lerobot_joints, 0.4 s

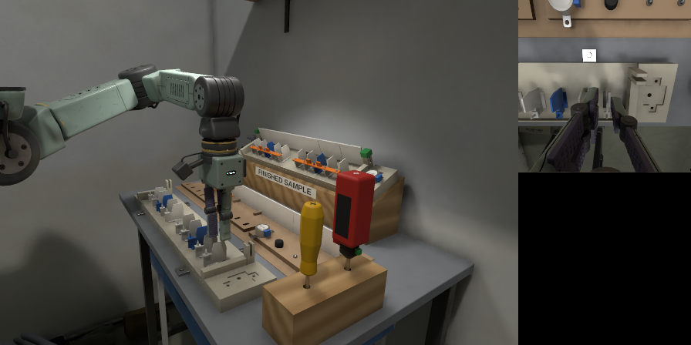R joints -31 108 84 124 72 85 91, 551 -218 82, 0 0 -100, -8 -100 0, 16. Torso joints 618. Base. Camera 276 -690 339, 59 76 -26, 79 -61 1
{"j1.pos": -30.6, "j2.pos": 107.6, "j3.pos": 83.9, "j4.pos": 123.8, "j5.pos": 72.2, "j6.pos": 85.1, "j7.pos": 91.1, "grip.pos": 13, "t1.pos": 618.2, "forward.pos": 0.0, "left.pos": 0.0, "turn_left.pos": 0.0}

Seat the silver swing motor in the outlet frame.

{"j1.pos": -32.8, "j2.pos": 105.4, "j3.pos": 86.0, "j4.pos": 111.9, "j5.pos": 74.3, "j6.pos": 87.8, "j7.pos": 105.1, "grip.pos": 43, "t1.pos": 618.2, "forward.pos": -0.1, "left.pos": -0.1, "turn_left.pos": 0.0}
